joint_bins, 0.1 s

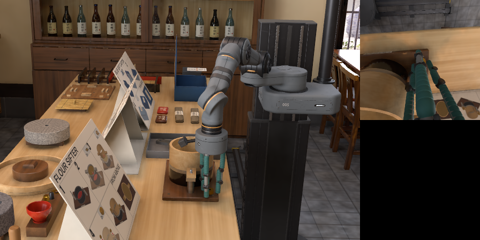R joints 69 -47 63 65 -16 60 -168, 560 -322 32, 0 0 -100, 77 64 0, 40. Torso joints 768. Base. Camera 2037 -394 772, -95 -2 -32, -3 100 2

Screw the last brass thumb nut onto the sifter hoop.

128 128 128 128 128 128 128 44 128 128 128 128
